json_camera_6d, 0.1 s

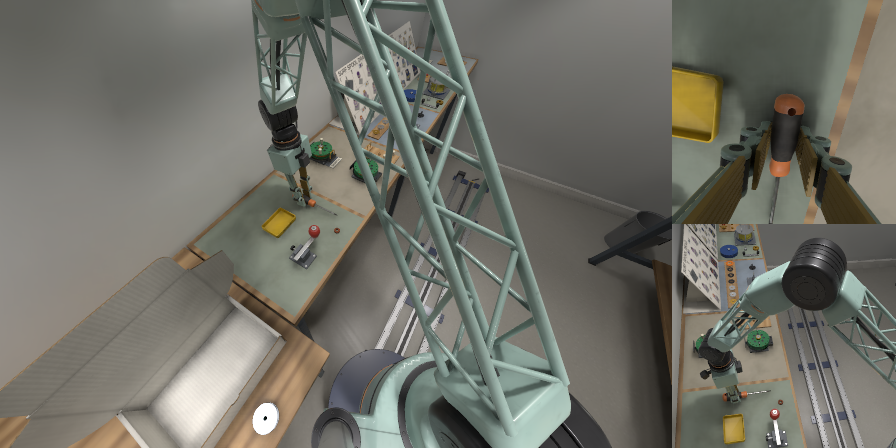R -127 -106 923, 11 63 77, 49 -71 51, 32. Base. Camera 725, 0 -58 -82
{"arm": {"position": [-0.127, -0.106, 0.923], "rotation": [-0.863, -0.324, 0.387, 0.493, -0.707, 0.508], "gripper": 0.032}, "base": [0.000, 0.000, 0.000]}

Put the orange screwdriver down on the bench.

{"arm": {"position": [-0.127, -0.103, 0.927], "rotation": [-0.865, -0.328, 0.381, 0.492, -0.709, 0.505], "gripper": 0.010}, "base": [0.000, 0.000, 0.000]}
